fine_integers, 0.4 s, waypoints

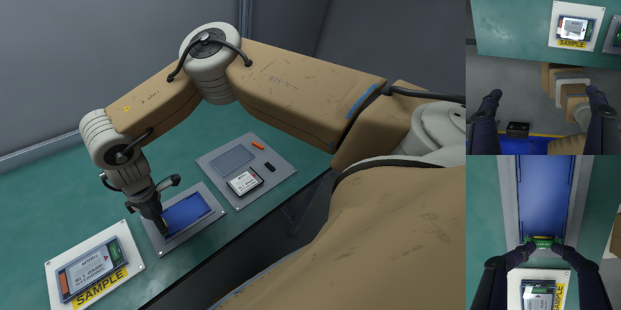R 382 -90 40, -1 0 -100, -99 14 1, 22, tips 0 -19 146, 0 20 147. L 283 214 271, 0 0 -100, 0 -100 0, 126, tips 0 75 146, 0 -74 147. Base. Camera 74 -54 580, 47 -47 -75, -70 -71 0
38183,-9045,4039,20516,-23727,-55,2230,0,-1920,14591,0,1969,14678,28335,21435,27139,-31415,-1,27,12610,0,7455,14602,0,-7402,14657,0,0,0

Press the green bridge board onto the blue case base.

38181,-9119,3386,20552,-23709,-37,765,0,-1053,14301,0,671,14249,28338,21414,27141,-31397,1,6,12610,0,7455,14602,0,-7402,14657,27,0,-4
